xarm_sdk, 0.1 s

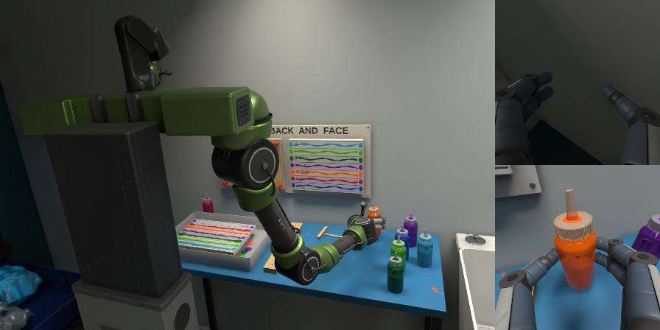R 751 -447 90, 90 -33 -28, -33 -94 6, 42, tips 0 -30 145, 12 29 146, -12 28 146. L 758 464 775, 80 29 53, 50 18 -85, 65, tips 0 41 145, 12 -41 146, -12 -41 146. Base. Camera -678 -573 805, 87 39 -30, 38 -92 -10
right.set_servo_cartesian([751.1, -447.4, 90.0, 167.6, -73.4, -7.3])
right.set_gripper_position(280)
right.move_thumb(0.0, -30.2, 145.3)
right.move_index(11.5, 28.6, 146.0)
right.move_middle(-11.5, 28.5, 146.2)
left.set_servo_cartesian([757.9, 463.7, 774.9, -57.9, 0.2, -70.2])
left.set_gripper_position(439)
left.move_thumb(0.0, 41.5, 145.2)
left.move_index(11.5, -40.8, 146.1)
left.move_middle(-11.5, -40.6, 146.4)
base.move(0.0, 0.0, 0.0)

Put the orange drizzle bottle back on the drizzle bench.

right.set_servo_cartesian([753.2, -454.8, 66.7, 175.4, -72.8, -15.6])
right.set_gripper_position(176)
right.move_thumb(0.0, -21.1, 143.3)
right.move_index(11.5, 21.3, 144.3)
right.move_middle(-11.5, 22.1, 145.1)
left.set_servo_cartesian([757.6, 464.1, 774.9, -58.0, 0.1, -70.2])
left.set_gripper_position(446)
left.move_thumb(0.0, 41.7, 145.2)
left.move_index(11.5, -40.9, 146.2)
left.move_middle(-11.5, -41.3, 146.4)
base.move(0.1, 0.0, 0.0)
